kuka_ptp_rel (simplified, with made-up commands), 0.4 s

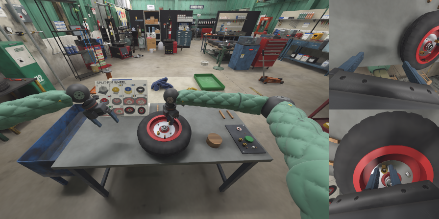R joints 78 37 -87 114 -101 89 -45, 672 -64 887, 0 0 -100, -85 -52 0, 27. L joints 74 72 -76 126 -83 76 48, 603 302 968, 0 -34 -94, -6 -94 34, 110. Torso joints 656. Base. Camera 148 -1 1426, 77 -4 -63, -5 -100 0

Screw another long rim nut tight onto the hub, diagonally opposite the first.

R: PTP_REL {A1 2.44, A2 0.03, A3 -2.85, A4 0.07, A5 1.15, A6 -2.02, A7 -47.01}
